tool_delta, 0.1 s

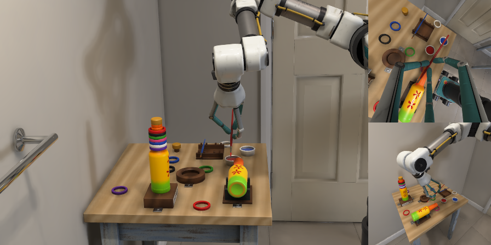R 118 492 1453, 7 84 54, 99 0 -12, 15, tips 0 -6 199, 16 8 199, -16 8 199. Camera 636, -1 30 95, 100 5 0

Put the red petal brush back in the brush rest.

R536481555501479499485t500511496i500492499m500493499
